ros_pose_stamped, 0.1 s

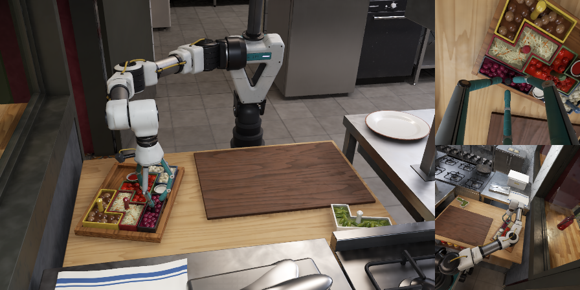R 676 -448 859, -1 2 -100, -94 33 2, 30, tips 0 -21 200, 19 11 199, -18 11 200. Base. Camera 1754 -419 1683, -85 13 -51, 15 99 0
pose: {position: {x: 0.6761, y: -0.4480, z: 0.8588}, orientation: {x: 0.580, y: -0.815, z: -0.010, w: 0.000}}
gripper: {position: 0.0298}
thumb: {thumb_x: 0.0000, thumb_y: -0.0213, thumb_z: 0.1996}
index: {index_x: 0.0188, index_y: 0.0106, index_z: 0.1995}
middle: {middle_x: -0.0181, middle_y: 0.0106, middle_z: 0.1995}
base: {forward: 0.0000, left: 0.0000, turn_left: 0.000}

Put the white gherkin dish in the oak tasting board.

pose: {position: {x: 0.6935, y: -0.3961, z: 0.8892}, orientation: {x: 0.580, y: -0.814, z: -0.010, w: 0.001}}
gripper: {position: 0.0301}
thumb: {thumb_x: 0.0000, thumb_y: -0.0211, thumb_z: 0.1997}
index: {index_x: 0.0192, index_y: 0.0111, index_z: 0.1994}
middle: {middle_x: -0.0184, middle_y: 0.0106, middle_z: 0.1995}
base: {forward: 0.0000, left: -0.0002, turn_left: 0.000}
